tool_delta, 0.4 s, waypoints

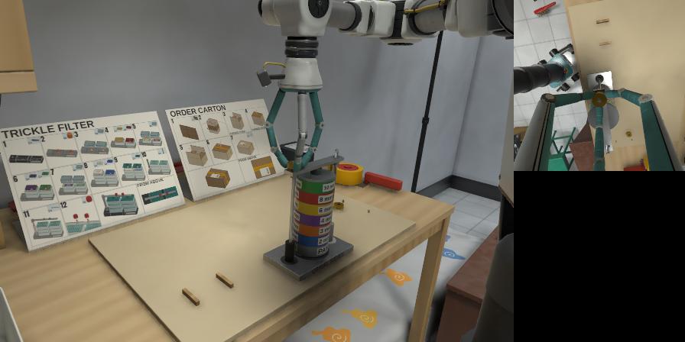R 80 231 702, 0 100 0, -6 0 100, 23, tips 0 -18 198, 16 8 199, -15 9 199. Base. Camera 1301, 1 33 94, 100 -2 0

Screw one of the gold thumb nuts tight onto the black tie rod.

R500500499500500621485t500524491i465487485m531480484 B500500500
